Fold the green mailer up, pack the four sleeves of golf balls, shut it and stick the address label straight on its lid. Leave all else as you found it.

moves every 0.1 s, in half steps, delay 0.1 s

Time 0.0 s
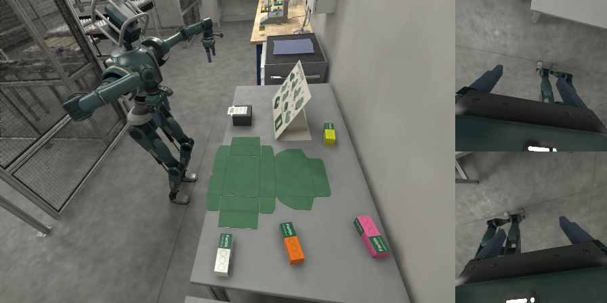C544 R408643467501600500482500402110e341603435 L455647641499600500482500402110e405616691

hold
R500494500 L500494500
R500482500e500482500 L500482500e500482500
R500468500e500468500 L500468500e500466500
R500466500e500464500 L500466500e498462501
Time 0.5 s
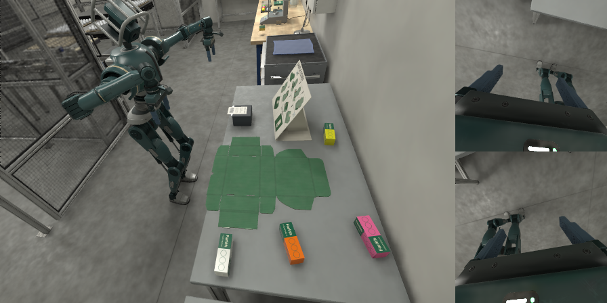C544 R408639467501600500482500402110e341599435 L455643641499600500482500402110e405613691

R500478500e500476500 L500478500e498476501
L500492500
R500500500
hold
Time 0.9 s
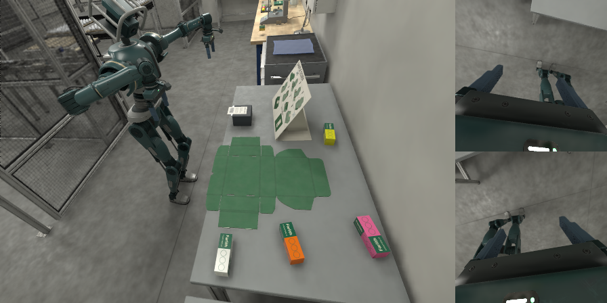C544 R408637467501600500482500402110e341596435 L455640641499600500482500402110e405610691

hold
hold
L501500497
L500502491496498500500
L498502481489496501500
